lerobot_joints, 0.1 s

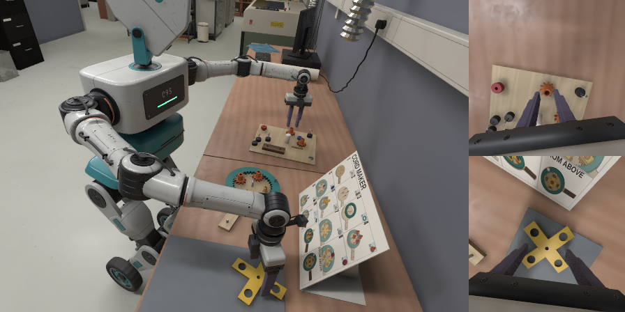R joints 89 21 -102 47 -82 80 -13, 621 -228 44, 0 0 -100, 61 -79 0, 98. L joints 79 69 -80 54 -93 87 -76, 459 624 67, 0 0 -100, 87 50 0, 35. Torso joints 247. Base. Camera 690 -639 730, -32 74 -59, 89 45 8
{"right_j1.pos": 89.0, "right_j2.pos": 21.5, "right_j3.pos": -102.4, "right_j4.pos": 47.3, "right_j5.pos": -81.9, "right_j6.pos": 80.0, "right_j7.pos": -12.6, "right_grip.pos": 77, "left_j1.pos": 79.1, "left_j2.pos": 69.4, "left_j3.pos": -80.3, "left_j4.pos": 53.9, "left_j5.pos": -92.6, "left_j6.pos": 87.4, "left_j7.pos": -75.9, "left_grip.pos": 28, "t1.pos": 247.1, "forward.pos": 0.0, "left.pos": 0.0, "turn_left.pos": 0.0}

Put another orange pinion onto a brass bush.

{"right_j1.pos": 89.0, "right_j2.pos": 21.4, "right_j3.pos": -102.4, "right_j4.pos": 47.3, "right_j5.pos": -81.9, "right_j6.pos": 80.0, "right_j7.pos": -12.6, "right_grip.pos": 77, "left_j1.pos": 78.8, "left_j2.pos": 69.3, "left_j3.pos": -80.3, "left_j4.pos": 54.0, "left_j5.pos": -92.6, "left_j6.pos": 87.0, "left_j7.pos": -75.8, "left_grip.pos": 27, "t1.pos": 247.1, "forward.pos": 0.1, "left.pos": 0.0, "turn_left.pos": 0.0}
